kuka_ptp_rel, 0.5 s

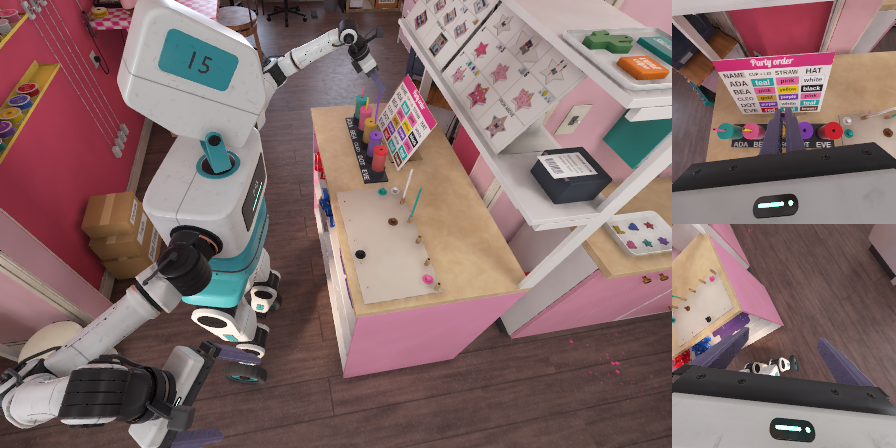R joints 96 127 -50 121 -56 103 -151, 211 -466 1191, 42 19 -89, -33 -88 -34, 128. L joints 89 88 -58 88 -103 88 18, 475 625 1180, 53 20 -82, 37 -93 1, 7. Torso joints 405. Base. Camera 378 -573 1878, -2 61 -80, 100 9 4

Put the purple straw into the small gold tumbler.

L: PTP_REL {A1 -1.34, A2 2.57, A3 -0.28, A4 -3.60, A5 1.82, A6 -2.72, A7 -5.35}
L: GRIP(0.4)
